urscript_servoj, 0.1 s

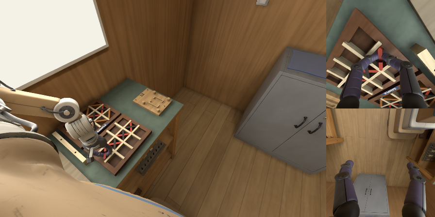R joints -15 133 18 136 -56 26 67, 264 -374 343, 0 0 -100, 0 100 0, 126, tips 0 -74 146, 0 74 147. L joints 14 78 -61 115 -46 -28 63, 182 425 36, 4 -4 -100, -68 73 -6, 3, tips 0 9 145, 0 -10 146. Torso joints 625. Base. Head 31 49. Camera 81 41 691, 56 34 -75, 52 -85 0
servoj([-0.2655, 2.3235, 0.3170, 2.3741, -0.9845, 0.4489, 1.1687]) # right
rq_move(0) # right
set_thumb([0.000, -0.074, 0.146]) # right
set_index([0.000, 0.074, 0.147]) # right
servoj([0.2363, 1.3609, -1.0593, 2.0116, -0.8097, -0.4894, 1.1080]) # left
rq_move(249) # left
set_thumb([0.000, 0.009, 0.145]) # left
set_index([0.000, -0.010, 0.146]) # left
set_torso([0.625])
set_base([0.000, 0.000, 0.0000])
set_head([0.5487, 0.8511])

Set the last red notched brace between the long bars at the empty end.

servoj([-0.2646, 2.3230, 0.3167, 2.3750, -0.9847, 0.4487, 1.1689]) # right
servoj([0.2294, 1.3602, -1.0624, 2.0115, -0.7945, -0.4978, 1.1012]) # left
rq_move(255) # left
set_thumb([0.000, -0.019, 0.128]) # left
set_index([0.000, 0.032, 0.114]) # left
set_base([0.000, 0.000, -0.0004])
